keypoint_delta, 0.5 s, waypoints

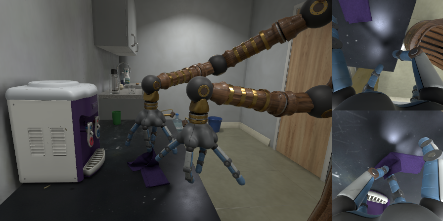R -64 351 818, -1 100 0, -32 0 -95, 0, tips 0 -9 181, 115 0 177, -1 8 183, -116 0 177. L 105 344 589, 1 100 0, 49 0 87, 46, tips 0 33 179, 146 0 157, 0 -33 179, -146 0 157. Camera 1197, 0 21 98, 100 -2 0

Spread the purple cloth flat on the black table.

R561484561495501499510501497t500532478m500454467r499500500 L494501517503501504499501496t500500500i500500500m500500500r500500500
